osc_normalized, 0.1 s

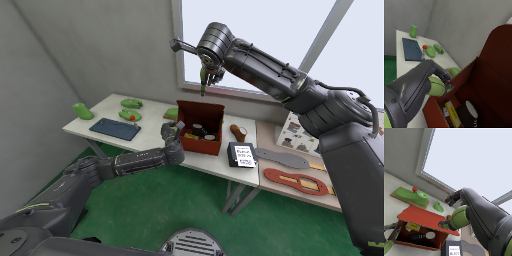R 580 25 367, 20 11 -97, 97 -19 17, 53, tips 15 13 126, 24 84 128, 6 79 127, -10 38 76, -20 37 65. L 566 153 155, 86 -26 -43, -33 -94 -9, 0, tips 16 -38 125, 24 -53 126, 5 -50 124, -10 -43 56, -22 -42 51. Base. Camera 104 12 607, 70 10 -70, 14 -99 0

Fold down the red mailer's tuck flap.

[0.000, 0.000, 0.000, 0.000, 0.000, 0.000, -1.00, 0.000, -0.018, -0.001, -0.007, 0.028, 0.000, -0.001, 0.050, -0.006, 0.006, 0.134, 0.020, -0.024, 0.203, 0.043, 0.000, 0.000, 0.000, 0.000, 0.000, 0.000, 1.00, 0.000, 0.000, 0.000, 0.000, 0.000, 0.000, 0.000, 0.000, 0.000, 0.000, 0.000, 0.000, 0.000, 0.000, 0.000, 0.000, 0.000, 0.000]
